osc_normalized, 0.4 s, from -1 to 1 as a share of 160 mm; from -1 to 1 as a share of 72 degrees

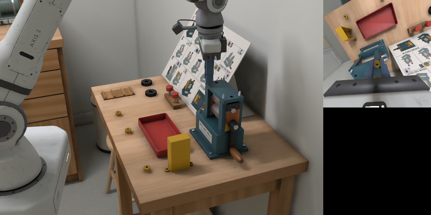R 578 232 1062, 1 0 -100, 4 100 0, 18. Base. Camera 396 -794 1551, 4 87 -49, 100 -6 -3

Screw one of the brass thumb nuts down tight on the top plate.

[0.002, 0.000, -0.021, 0.000, 0.000, 0.000, 1.00, 0.000, 0.000, 0.000]
